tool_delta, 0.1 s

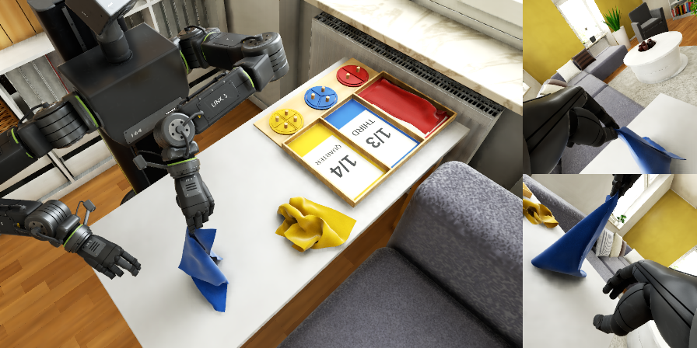R -346 814 326, 33 93 -17, 83 -37 -42, 30, tips 12 18 104, 20 61 105, 5 61 105, -8 34 56, -18 33 50. L -177 688 361, -7 97 -24, -45 18 87, 0, tips 9 -37 104, 15 -42 105, 5 -38 53, -9 -36 47, -18 -35 43. Base. Camera 926, -4 81 58, 100 5 0

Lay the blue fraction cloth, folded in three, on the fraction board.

R501501500499502502503t500498500i500502500m500501500r500500500l501500500 L500500500t506482493i503519491m500501501r500500500l501501501 B500500500
